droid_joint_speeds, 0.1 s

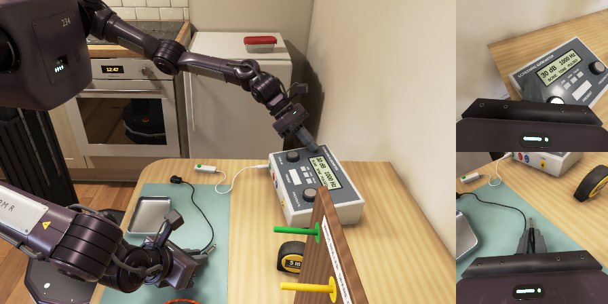R joints 51 55 -48 56 -68 25 -161, 602 -350 18, 36 68 -64, 89 -46 1, 11. L joints 64 2 -37 34 -28 -32 -140, 826 29 84, 72 -29 -63, -38 -93 0, 0. Torso joints 663. Camera 754 -767 581, -17 81 -56, 98 21 0

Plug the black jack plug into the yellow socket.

[-0.04, 0.04, 0.09, 0.13, 0.03, -0.09, 0.18, 1.00, 0.00, 0.00, 0.00, 0.00, 0.00, 0.00, 0.00, 1.00, 0.000]
